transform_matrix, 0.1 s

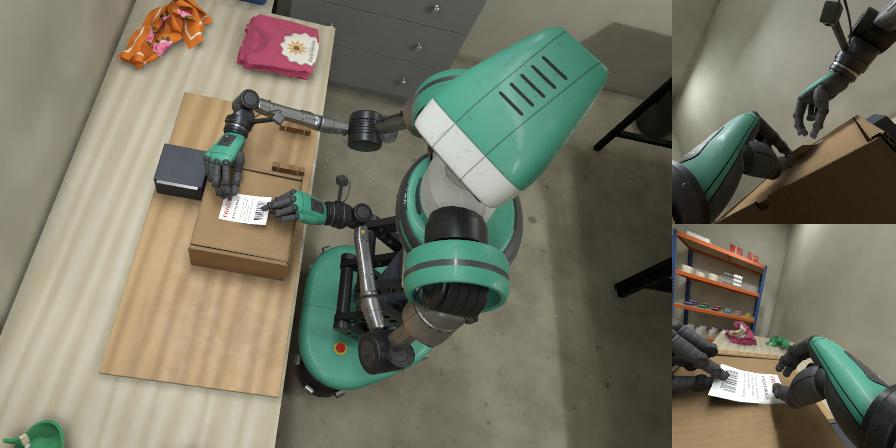R 504 -20 154, -18 68 -71, 42 71 57, 17, tips 15 31 124, 23 63 125, 6 63 126, -10 40 66, -22 39 60. L 410 0 142, 87 18 -46, -46 -6 -88, 0, tips 16 -38 124, 17 -51 125, 6 -45 65, -10 -42 58, -22 -41 53. Base. Camera 394 569 1242, -12 -45 -88, -98 -11 19
right matrix: -0.891 0.416 -0.184 0.504 0.190 0.708 0.680 -0.020 0.413 0.571 -0.710 0.154; gripper: 0.017; thumb: 0.015 0.031 0.124; index: 0.023 0.063 0.125; middle: 0.006 0.063 0.126; ring: -0.010 0.040 0.066; little: -0.022 0.039 0.060
left matrix: 0.188 -0.463 0.866 0.410 -0.982 -0.057 0.183 0.000 -0.035 -0.885 -0.465 0.142; gripper: 0.000; thumb: 0.016 -0.038 0.124; index: 0.017 -0.051 0.125; middle: 0.006 -0.045 0.065; ring: -0.010 -0.042 0.058; little: -0.022 -0.041 0.053
base: 0.000 0.000 0.000

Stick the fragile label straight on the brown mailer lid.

right matrix: -0.891 0.417 -0.182 0.500 0.191 0.706 0.682 0.001 0.412 0.573 -0.708 0.147; gripper: 0.016; thumb: 0.015 0.031 0.125; little: -0.021 0.040 0.059
left matrix: 0.188 -0.463 0.866 0.409 -0.981 -0.058 0.183 0.001 -0.035 -0.885 -0.465 0.143; thumb: 0.016 -0.044 0.123; index: 0.018 -0.044 0.123; ring: -0.010 -0.041 0.059; little: -0.021 -0.041 0.053
